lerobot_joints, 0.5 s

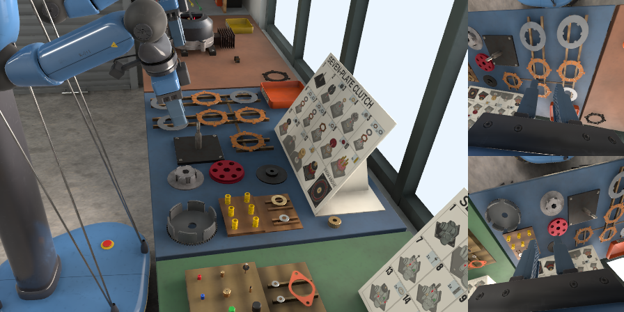R joints 12 -15 132 14 -106 -12, 372 -221 234, 23 19 -95, -11 98 17, 28. L joints 12 -15 132 14 -106 -11, 371 222 233, 22 -19 -96, 11 98 -17, 28. Torso joints 832. Base. Camera 394 -1044 697, 10 82 -57, 99 -9 4
{"right_j1.pos": 11.5, "right_j2.pos": -14.6, "right_j3.pos": 131.7, "right_j4.pos": 14.2, "right_j5.pos": -105.8, "right_j6.pos": -11.5, "right_grip.pos": 29, "left_j1.pos": 11.6, "left_j2.pos": -14.6, "left_j3.pos": 131.7, "left_j4.pos": 14.1, "left_j5.pos": -105.8, "left_j6.pos": -11.4, "left_grip.pos": 30, "t1.pos": 831.9, "forward.pos": 0.0, "left.pos": 0.0, "turn_left.pos": 0.0}

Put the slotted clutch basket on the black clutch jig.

{"right_j1.pos": 11.7, "right_j2.pos": -15.0, "right_j3.pos": 132.2, "right_j4.pos": 14.3, "right_j5.pos": -105.8, "right_j6.pos": -11.7, "right_grip.pos": 29, "left_j1.pos": 11.8, "left_j2.pos": -15.1, "left_j3.pos": 132.3, "left_j4.pos": 14.1, "left_j5.pos": -105.9, "left_j6.pos": -11.6, "left_grip.pos": 30, "t1.pos": 831.9, "forward.pos": 61.6, "left.pos": 10.3, "turn_left.pos": 1.8}
